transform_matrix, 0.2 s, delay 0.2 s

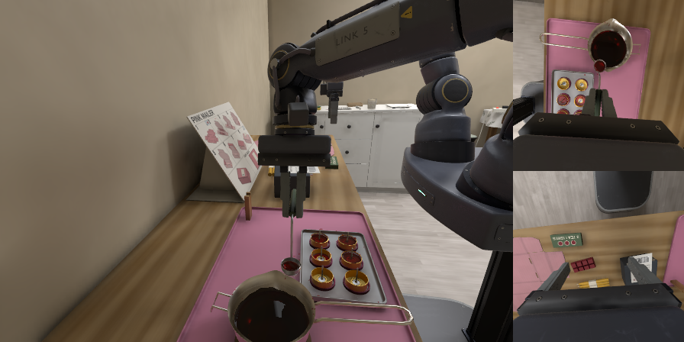R 379 -233 216, 0 0 -100, 0 100 0, 110. L 479 327 153, 0 27 -96, 100 2 0, 11. Base. Camera 455 705 361, 20 -92 -35, -98 -20 -5
right matrix: -1.000 0.000 -0.002 0.379 0.000 1.000 0.000 -0.233 0.002 0.000 -1.000 0.216; gripper: 0.110
left matrix: -0.017 1.000 -0.001 0.479 0.962 0.017 0.272 0.327 0.272 0.003 -0.962 0.153; gripper: 0.011
base: 0.000 0.000 0.000

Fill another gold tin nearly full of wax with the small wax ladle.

right matrix: -1.000 0.000 -0.001 0.379 0.000 1.000 0.000 -0.233 0.001 0.000 -1.000 0.216
left matrix: -0.016 1.000 -0.004 0.450 0.965 0.017 0.260 0.253 0.260 0.001 -0.966 0.142; gripper: 0.000
